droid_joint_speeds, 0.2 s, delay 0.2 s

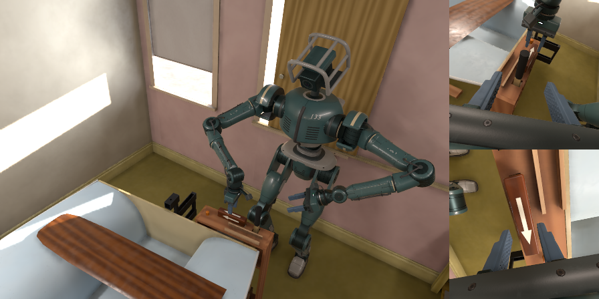R joints 70 32 -95 93 71 -76 144, 448 -130 756, 0 -2 -100, 98 18 0, 39. L joints 96 69 -133 129 -139 0 -156, 371 122 887, 36 -79 -49, -91 -41 -1, 65. Torso joints 370. Base. Camera 1357 470 1873, -66 -48 -58, -61 79 4

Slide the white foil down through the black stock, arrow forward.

[-0.04, -0.01, -0.01, -0.04, -0.03, 0.04, -0.01, 0.65, 0.01, 0.00, 0.00, 0.00, 0.00, 0.00, 0.00, 0.41, 0.000, 0.000, 0.000, 0.00]
